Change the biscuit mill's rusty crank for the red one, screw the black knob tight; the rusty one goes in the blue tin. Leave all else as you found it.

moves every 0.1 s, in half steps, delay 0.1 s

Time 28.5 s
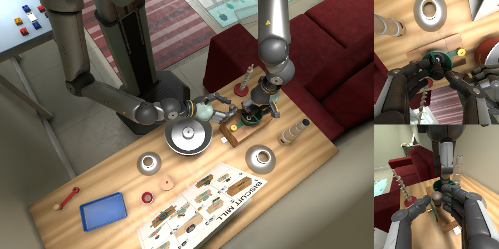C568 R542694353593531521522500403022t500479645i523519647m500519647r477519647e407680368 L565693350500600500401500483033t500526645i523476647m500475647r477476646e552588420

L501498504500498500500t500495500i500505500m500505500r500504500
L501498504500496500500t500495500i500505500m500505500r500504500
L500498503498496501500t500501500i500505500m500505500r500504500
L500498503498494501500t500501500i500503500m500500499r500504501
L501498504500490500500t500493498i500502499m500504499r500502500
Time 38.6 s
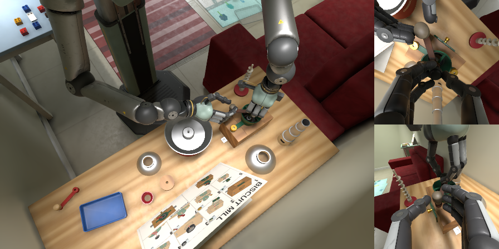C568 R542694353593531521522500403022t500479645i523519647m500519647r477519647e407680368 L566693351500600500533500595022t500518645i523491644m500478647r477491644e555599421

L498498501498388501500t500485494e496500498
Re503498498 L500498503500388500500e494504495
L501498502500390500500t500487495i500499500m500517494r500499500
L501498502500398500500t500488496m500516495e495516496
L501498502500434500500t500489496i500498501r500498501
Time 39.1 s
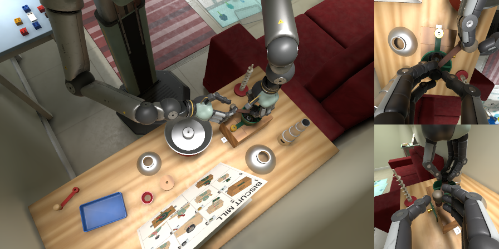C568 R541694353593531521522500403022t500479645i523519647m500519647r477519647e407680368 L565693351500600500434500575022t500518644i523493643m500478647r477493643e555600421

hold
Lt500488496
hold
Lt500491497m500512496
L502500503500502500500t500497499m500504499
L502500503500506500500t500501500m500499500
L502498503499510498500i500499500r500499500
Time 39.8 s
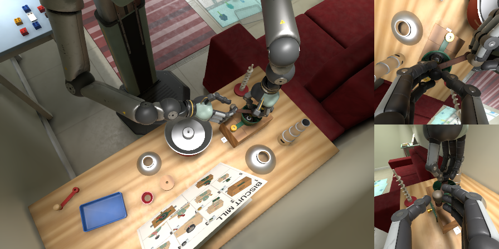C568 R541694353593531521522500403022t500479645i523519647m500519647r477519647e407680368 L565693350500600500416500554023t500519645i523492644m500478647r477492644e555601421

L502498503499522498500i500498500m500499500r500498500
L501498504500556500500t500501500m500499500
L500498503500592500500t500502500i500496500m500497500r500496500
L500498503500608500500t500507500i500490501m500494500r500490501e494478492
L501498504498610501500t500508500i500487502m500495500r500487502
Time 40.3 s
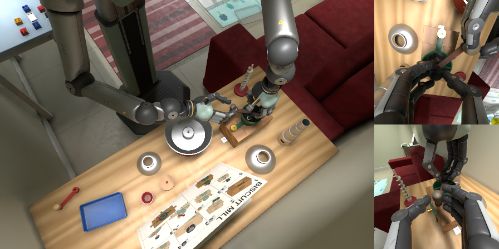C568 R542694353593531521522500403022t500479645i523519647m500519647r477519647e407680368 L566693350500600500445500584027t500522645i523490644m500476647r477489644e555599421

L501496504498610501500i500489502m500498500r500489502
L501498504499612498500t500502499i500493501m500501499r500493501
L500498503499612498500t500499499m500503499
L498498501500612500500t500498500e488498491
L498498501500610500500e492506493
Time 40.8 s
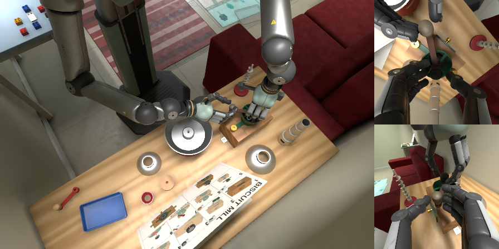C568 R542694353593531521522500403022t500479645i523519647m500519647r477519647e407680368 L566693350500600500546500589037t500528645i523476646m500473647r477476646e554592421

L500500503500610500500i500499500r500499500e496506495
L498498504500610500500e496506495
L497498502500610500500e499508496
L497498502499610498500e498508497
L498500504500610500500e496506495
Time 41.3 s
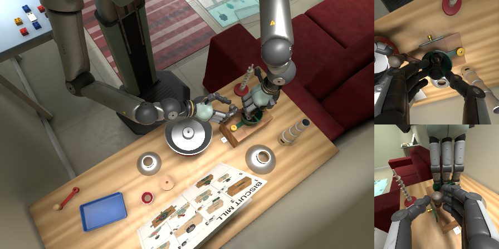C568 R542694353593531521522500403022t500479645i523519647m500519647r477519647e407680368 L566693350500600500600500505034t500527645i523475646m500475647r477475646e553592420

L498498504500612500500e494502495
L497498502500612500500e496504495
L496498505500610500500
L498498507500612500500e499500498
L499498506497610500500e504508502
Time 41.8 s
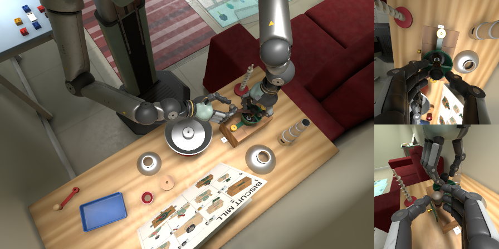C568 R542694353593531521522500403022t500479645i523519647m500519647r477519647e407680368 L565693350500600501554501416034t500526645i523475646m500475647r477475646e552592420

L499500506498610501500e499506498
L500498507500612500500e499502498
L499498506499612498500e499502498
L499496506499612498500e500500500
L500498507500612500500e500498500
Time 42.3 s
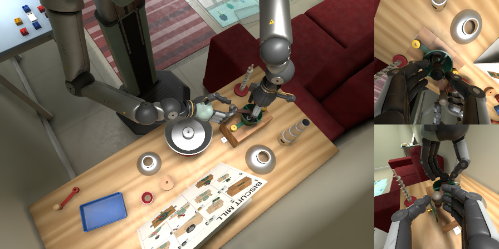C568 R542694353593531521522500403022t500479645i523519647m500519647r477519647e407680368 L565693351500600500454500411034t500526645i523475646m500475647r477475646e554591421

L502498506500610500500e500498500
L501498504500602500500
L501500504500564500500
hold
hold
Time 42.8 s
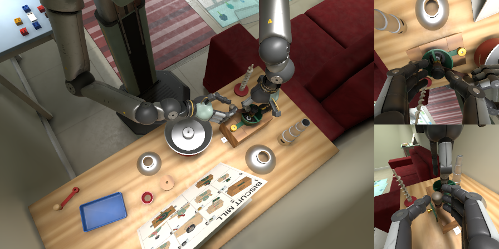C568 R542694353593531521522500403022t500479645i523519647m500519647r477519647e407680368 L565693351500600500402500482034t500526645i523475646m500475647r477475646e553589421

hold
Lt500496500i500503500m500503500r500503500
L500498503500498500500t500495500i500506500m500507500r500506500
Lt500495500i500509500m500505500r500509500
L498498504500496500500t500495500i500504500m500505500r500504500
Lt500501500i500504500m500505500r500505500
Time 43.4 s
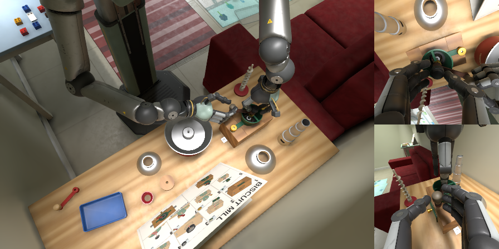C568 R541694353593531521522500403022t500479645i523519647m500519647r477519647e407680368 L565693351500600500402500482026t500523645i523480646m500479647r477480646e553589421

L501498504498494501500t500495498m500503499r500502499
L500498503498490501500t500485494i500506498m500507497r500506498
L500498503500480500500t500475489i500510496m500511496r500510496
L497498502500444500500t500475488i500511495m500514495r500510496
L498496501500408500500t500477489m500517494r500508497
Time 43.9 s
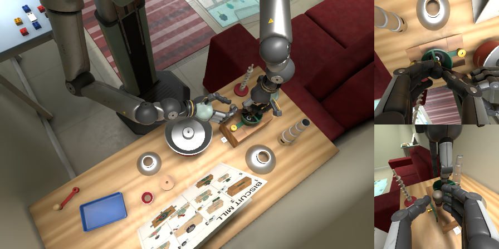C568 R542694353593531521522500403022t500479645i523519647m500519647r477519647e407680368 L565693351500600500404500473021t500518644i523487645m500479647r477487644e554590421

L500496503500392500500t500475488i500509497m500522492r500506498
L500496503500388500500t500473485i500510496m500524491r500505498
L501496502500390500500t500474486
L500498503500388500500i500511495m500525490r500503499
L501496504500388500500t500475488i500510496m500524491r500501500e491520492
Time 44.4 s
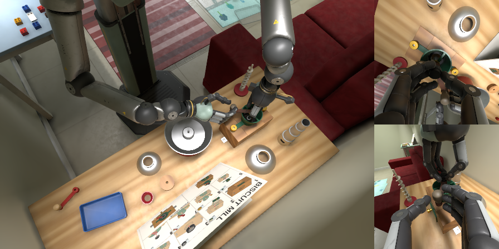C568 R541694353593531521522500403022t500479645i523519647m500519647r477519647e407680368 L564693350500600500467500406020t500516643i523489644m500478647r477497641e555597421

Re506498498 L502496503501390502500t500477489r500500501e490508493
L501498504500388500500t500478489i500509497m500523492r500499501e492504493
L501496504500390500500t500479490i500508497m500522492r500498501e492506496
L501496504500392500500t500480491i500507498r500498501e492506493
L501498504500390500500t500481492i500506498m500521493r500498501e494504492
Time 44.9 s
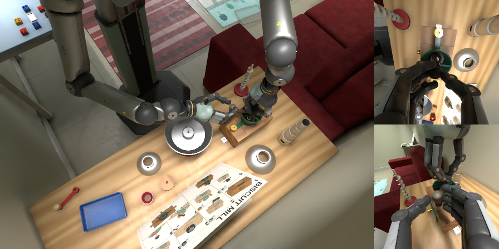C568 R541694353593531521522500403022t500479645i523519647m500519647r477519647e407680368 L565693349500600500566500425020t500516643i523490644m500478647r477498641e554599420

L501496504500388500500t500482492m500520493r500498501e494502492
L500496503500388500500t500483493i500505498r500498501
L500498503500388500500t500484493m500519494r500498501e494508492
L501498504498390501500t500485494r500498501e497496500
L499496506500392500500i500504498m500518494e499498496
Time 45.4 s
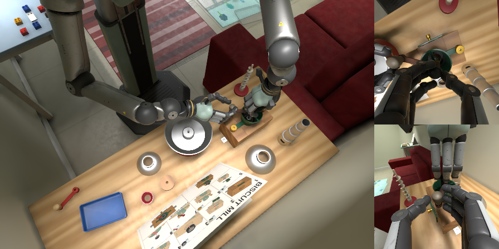C568 R542694353593531521522500403022t500479645i523519647m500519647r477519647e407680368 L566693349500600500598500520020t500517644i523489645m500479647r477495643e553600420

L499498506500390500500t500486494r500498500e493502498
L499498506500388500500i500503499m500517495e496506498
L500498507500390500500t500487495r500498501e502504499
L500500507498388501500m500517494r500499501e500504500
Re505500496 L500496507498388501500e500502500
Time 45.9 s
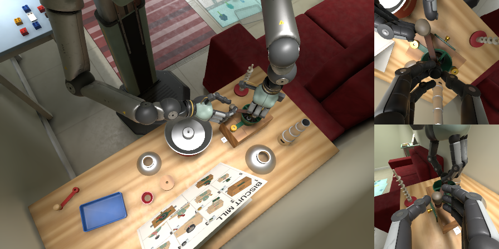C568 R541694353593531521522500403022t500479645i523519647m500519647r477519647e407680368 L566693350500600500533500594020t500517644i523489645m500479647r477493643e554599421

L500496507500388500500e497500500
L499494506500390500500e500500500
L496490505500390500500t500488495m500516494e502496499
L498492507500396500500i500503499e499502498
L499492506500436500500r500499500e498508497
